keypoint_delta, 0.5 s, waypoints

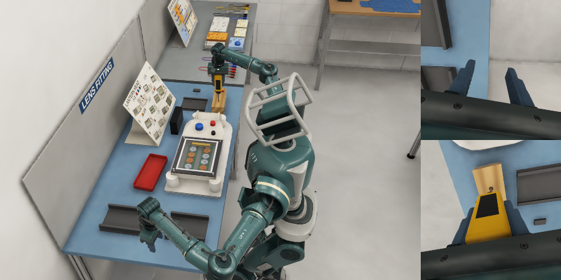R 20 1167 1720, 0 100 0, -100 0 9, 42. L -223 1189 735, -1 100 1, -35 1 -94, 50. Base. Camera 1364, -1 68 73, 100 2 0

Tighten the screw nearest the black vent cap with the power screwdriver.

R499419470491500501511499500 L500500500 B500500500
